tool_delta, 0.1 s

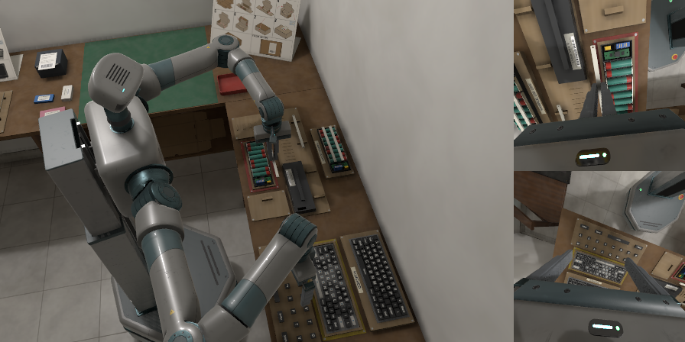R 59 1141 485, 0 100 0, -37 0 93, 128. L 12 1332 1067, 1 100 0, -98 1 -17, 9. Base. Camera 2191, -3 80 60, 100 4 0

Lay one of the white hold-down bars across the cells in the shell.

R500500500500500500500 L469536510499500500491
